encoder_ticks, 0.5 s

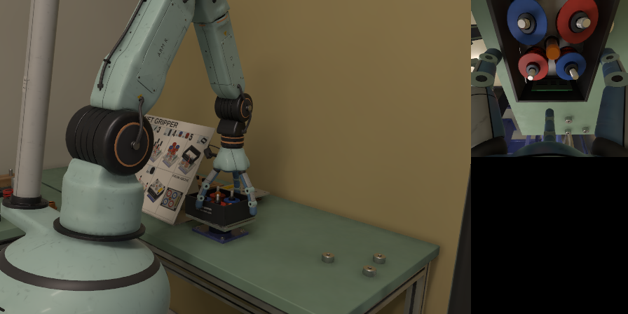R joints -8 16 127 -2 28 40, 358 53 98, 1 0 -100, 86 -51 1, 142, tips 0 -82 147, 72 42 146, -71 41 146. Torso joints 268. Base. Camera -478 -728 472, 72 66 -22, 68 -73 5
1958,2236,3496,2024,2361,2507,142,0,-82,147,72,42,146,-71,41,146,268,0,0,2048

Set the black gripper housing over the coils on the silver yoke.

1954,2202,3418,2025,2473,2428,142,0,-82,147,70,39,147,-70,41,146,268,0,0,2048
